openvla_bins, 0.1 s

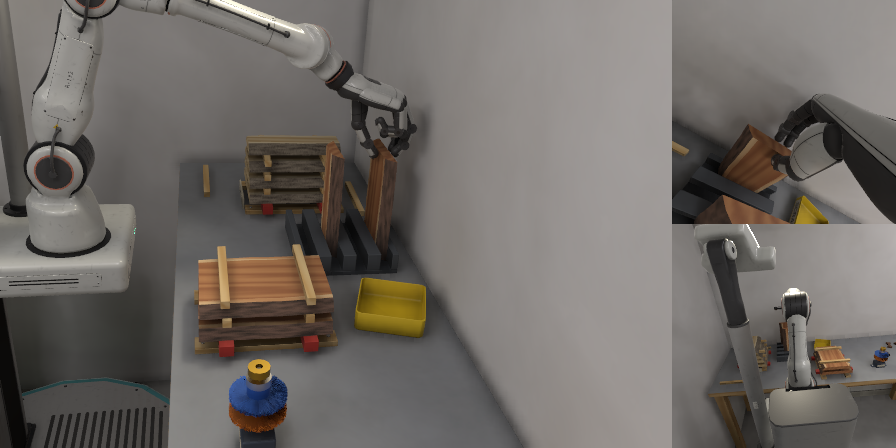R 106 -169 1467, 13 87 48, 97 -21 10, 25, tips 21 44 177, 33 89 178, 9 90 178, -14 57 94, -30 56 84. Base. Camera 741, 8 -89 -44

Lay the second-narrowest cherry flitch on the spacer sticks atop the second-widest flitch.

128 132 130 128 128 128 42 128 123 130 128 131 129 128 130 130 127 128 131 128 128 131 128 128 128
